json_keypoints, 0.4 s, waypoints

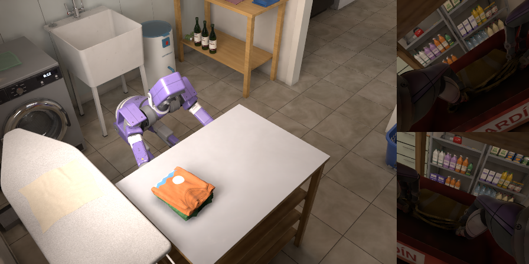R 806 -50 533, 24 31 -92, 97 -1 25, 5, tips 15 31 126, 22 51 126, 7 51 126, -13 47 122. L 804 100 531, 26 -3 -97, -97 1 -26, 0, tips 15 -36 125, 21 -52 126, 4 -51 126, -13 -47 121. Base. Camera 1569 -947 2102, -55 49 -67, 69 73 -3
{"right": {"points": [776.6, -87.7, 642.9, 793.8, -49.9, 529.6, 818.2, -50.1, 536.1], "thumb": [15.3, 30.6, 125.7], "index": [21.6, 50.5, 125.7], "middle": [7.3, 51.1, 126.3], "ring": [-12.6, 46.8, 121.8]}, "left": {"points": [773.6, 103.6, 646.9, 794.5, 99.7, 528.4, 814.0, 99.5, 533.5], "thumb": [15.3, -36.3, 125.5], "index": [20.9, -52.4, 125.9], "middle": [3.5, -50.6, 126.4], "ring": [-12.8, -47.0, 121.3]}, "base": [0.0, 0.0, 0.000]}

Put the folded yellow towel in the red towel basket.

{"right": {"points": [761.3, -88.5, 643.6, 792.4, -51.4, 533.3, 811.1, -51.6, 540.4], "thumb": [19.8, 71.0, 107.1], "index": [18.3, 27.3, 114.2], "middle": [4.7, 38.8, 118.7], "ring": [-12.6, 46.6, 121.7]}, "left": {"points": [757.3, 104.7, 645.0, 790.7, 101.0, 529.4, 809.3, 100.8, 536.5], "thumb": [20.1, -76.5, 104.8], "index": [19.1, -30.5, 115.1], "middle": [4.7, -38.0, 119.3], "ring": [-12.6, -47.5, 121.9]}, "base": [0.4, 0.3, 0.000]}
